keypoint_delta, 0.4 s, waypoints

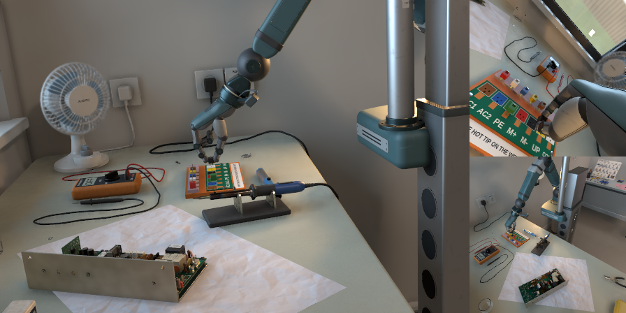R -91 367 1304, -2 100 3, -100 -3 2, 2, tips 15 34 124, 16 57 125, 7 45 63. Base. Camera 417, -2 27 96, 100 9 0

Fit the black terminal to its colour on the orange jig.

R503514499495500499504500499t501514495i502486495m500499501 B500500500
